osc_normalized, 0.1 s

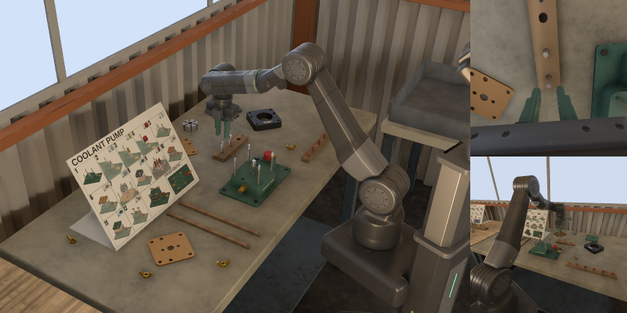R 679 105 102, 0 0 -100, -95 -31 0, 24. Base. Camera -678 1226 1169, 63 -55 -55, -65 -76 1

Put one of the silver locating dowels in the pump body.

[0.000, 0.003, -0.045, 0.000, 0.000, 0.000, 0.57, 0.000, 0.000, 0.000]
